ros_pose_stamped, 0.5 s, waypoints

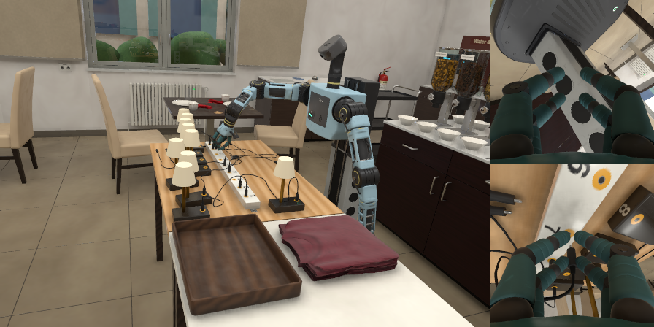R 567 -177 882, 27 -25 -93, 87 48 13, 4, tips 19 -10 131, 19 10 131, -19 11 131, -19 -12 132. L -26 223 473, -10 -77 -63, 66 -53 53, 17, tips 19 17 131, 19 -17 131, -19 -16 131, -19 17 131. Base. Camera 966 1540 1465, -29 -89 -36, -96 28 7
right_pose: {position: {x: 0.5671, y: -0.1774, z: 0.8820}, orientation: {x: 0.510, y: 0.839, z: -0.036, w: 0.184}}
right_gripper: {position: 0.0036}
right_thumb: {thumb_x: 0.0186, thumb_y: -0.0097, thumb_z: 0.1308}
right_index: {index_x: 0.0186, index_y: 0.0101, index_z: 0.1308}
right_middle: {middle_x: -0.0186, middle_y: 0.0113, middle_z: 0.1315}
right_ring: {ring_x: -0.0186, ring_y: -0.0118, ring_z: 0.1316}
left_pose: {position: {x: -0.0261, y: 0.2235, z: 0.4728}, orientation: {x: 0.852, y: 0.303, z: -0.194, w: 0.381}}
left_gripper: {position: 0.0172}
left_thumb: {thumb_x: 0.0186, thumb_y: 0.0168, thumb_z: 0.1312}
left_index: {index_x: 0.0186, index_y: -0.0166, index_z: 0.1311}
left_middle: {middle_x: -0.0186, middle_y: -0.0164, middle_z: 0.1310}
left_ring: {ring_x: -0.0186, ring_y: 0.0167, ring_z: 0.1311}
base: {forward: 0.0000, left: 0.0000, turn_left: 0.000}

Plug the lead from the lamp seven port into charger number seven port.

right_pose: {position: {x: 0.5649, y: -0.1710, z: 0.8629}, orientation: {x: 0.506, y: 0.843, z: -0.060, w: 0.173}}
right_gripper: {position: 0.0033}
right_thumb: {thumb_x: 0.0186, thumb_y: -0.0090, thumb_z: 0.1308}
right_index: {index_x: 0.0186, index_y: 0.0102, index_z: 0.1308}
right_middle: {middle_x: -0.0186, middle_y: -0.0077, middle_z: 0.1225}
right_ring: {ring_x: -0.0186, ring_y: 0.0098, ring_z: 0.1206}
left_pose: {position: {x: -0.0260, y: 0.2238, z: 0.4727}, orientation: {x: 0.852, y: 0.303, z: -0.194, w: 0.381}}
left_gripper: {position: 0.0176}
left_thumb: {thumb_x: 0.0186, thumb_y: 0.0164, thumb_z: 0.1307}
left_index: {index_x: 0.0186, index_y: -0.0172, index_z: 0.1306}
left_middle: {middle_x: -0.0186, middle_y: -0.0168, middle_z: 0.1311}
left_ring: {ring_x: -0.0186, ring_y: 0.0165, ring_z: 0.1311}
base: {forward: 0.0002, left: 0.0001, turn_left: -0.001}
